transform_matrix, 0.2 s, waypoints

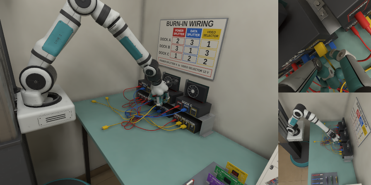R 666 -138 920, 53 5 -85, -85 9 -52, 39, tips 0 28 100, 10 5 145, 16 22 108, -16 22 108, -8 6 144. Base. Camera 16 -758 1305, 56 75 -36, 81 -58 6
matrix: -0.049 -0.849 0.526 0.666 -0.995 0.089 0.050 -0.138 -0.089 -0.521 -0.849 0.920; gripper: 0.039; thumb: 0.000 0.028 0.100; index: 0.010 0.005 0.145; middle: 0.016 0.022 0.108; ring: -0.016 0.022 0.108; little: -0.008 0.006 0.144
base: 0.000 0.000 0.000

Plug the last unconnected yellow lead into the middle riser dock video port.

matrix: -0.050 -0.843 0.535 0.675 -0.995 0.089 0.046 -0.138 -0.086 -0.530 -0.844 0.922; gripper: 0.038; index: -0.010 -0.004 0.136; little: 0.005 -0.006 0.140
